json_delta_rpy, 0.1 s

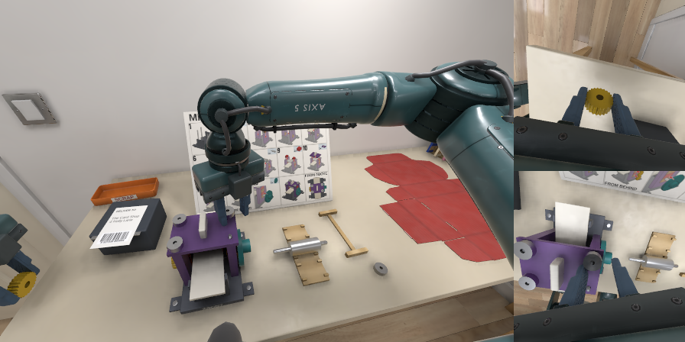R 379 -3 1024, 0 1 -100, 43 -90 -1, 37. L 333 384 950, 1 0 -100, 100 5 1, 37. Base. Head -8 35. Camera 117 -12 1306, 81 -11 -57, -14 -99 0

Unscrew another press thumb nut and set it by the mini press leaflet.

{"right": {"position": {"x": 5.2, "y": 3.2, "z": 0.8}, "rotation": {"roll": 0.2, "pitch": 0.0, "yaw": -9.6}}, "left": {"grip": 0.00}, "base": {"forward": 0.2, "left": -0.3, "turn_left": 0.0}}
